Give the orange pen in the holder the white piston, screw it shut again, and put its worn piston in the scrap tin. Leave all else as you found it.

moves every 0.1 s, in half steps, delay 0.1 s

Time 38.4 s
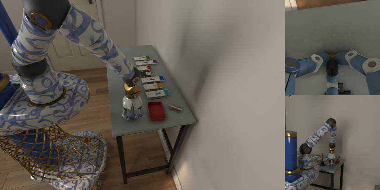C543 R494649374500600500409500541012t500486646i512506646m488507646e449522350

hold
hold
Rt500506498i493496497m506497497
Rt500502499i498499499m502499499
Rt500499500i501500500m499500500
Rt500499500i501500500m499500500
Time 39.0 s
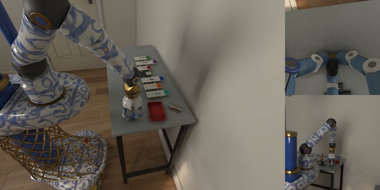C543 R494649374500600500409500541014t500485646i513507646m487507646e449522350

Rt500498500i502501500m499501500
Rt500498500i502501500m498501500
Rt500495500i505503500m496503500
Rm496503500
Rt500496500
hold
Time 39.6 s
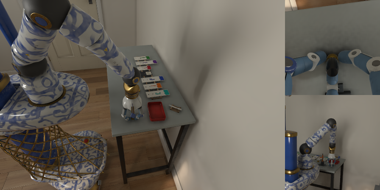C543 R494649374500600500409500541023t500480646i517510646m483509646e449522350

R500496500
R500482500
R498464501
R498442501
R498426501m499501500
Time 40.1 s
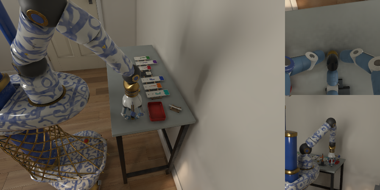C543 R494645374500600500409500541027t500478646i519510646m482510646e446520350

R500412500
R500404503
R497402510500508500500
R494408525500520500500t500503500i498499500m502499500
R488434553501544502500t500502499i498499499m502499499
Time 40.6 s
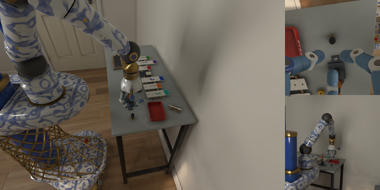C543 R493621374501600500410501543028t500478646i519511646m481511646e432508353

R483460579501566502500t500505498i494496497m506496497
R480482592501576502500t500499500i500501500m499500500
R479498590501576502500t500502500i498499500m502499500
R484518571501560502500t500504499i495497498m505497498
R491532547503540500500t500507497i492495496m509495496
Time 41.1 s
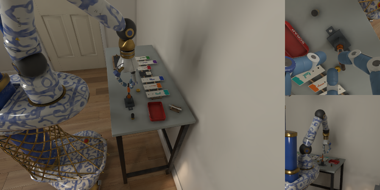C543 R488612394500600499447501585022t500481645i516509645m483510645e427502368

R494536522502520499500t500498501i502501501m498501501
R498530507t500499501i501501501m499501501
R500518500t500495502i506503503m495503503
Rt500501500i499500500m501499500
Rt500498501i503502502m497501502
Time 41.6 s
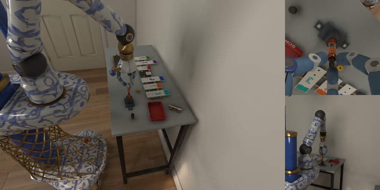C543 R487619400500600500464500593016t500483645i513508645m486508645e432504370

hold
Rt500501501i500500501m500500501
R501498502t500504501i497498501m503498501
R501498504m504498500
R501500504t500505500i496497500m505498500
R500500503t500506500i495497500m505498500
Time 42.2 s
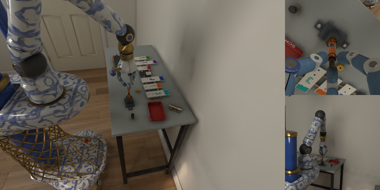C543 R487619401500600500464500593015t500485647i513508647m486507647e432504370

R499500506t500506500i495497500m505498500
R496498508t500506500i495497500m505497500
R496498508t500502499i498499499m502498499
R496496508t500507496i492495495m508495495
R498492507t500512492i486493490m514493490
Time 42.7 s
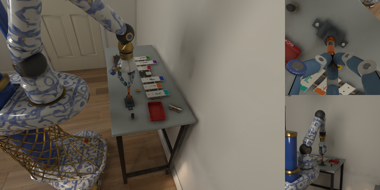C543 R487619402501600500464500593005t500490648i509505648m491505648e432504371

R498486507t500516491i484492489m516492489
R498484507m515493490
R498484507t500515492m514493491
R498484507i486492491
R499484506
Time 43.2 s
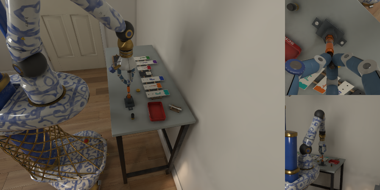C543 R487616403500600500464500593002t500489647i508504646m492504646e430503371

R498484504
R498486504501500502500
hold
R500496503
hold
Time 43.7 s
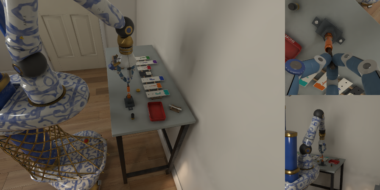C543 R486613403500600500464500593002t500490647i508504646m492504646e429502372

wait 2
Rm513491491
hold
R501496502
R501492502
R500488500
R498484501
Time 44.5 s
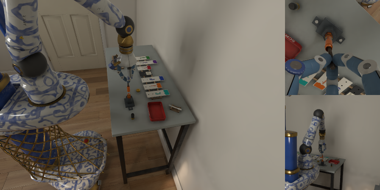C543 R486612403500600500464500593002t500490647i508504646m492504646e428502372

R498484504
R498486504
R498486504t500515492i487490491
R498486504
R498486504
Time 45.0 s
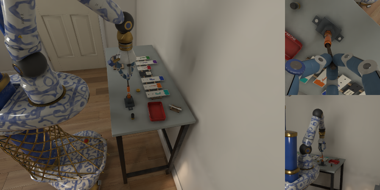C543 R486609404500600500464500593003t500490647i508504646m492504646e426501373

R500486503
R500486503
R498490501
R500494500
hold
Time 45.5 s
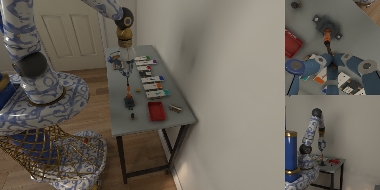C543 R486606405500600500464500593002t500490647i508504646m492504646e424500373

hold
hold
hold
hold
hold
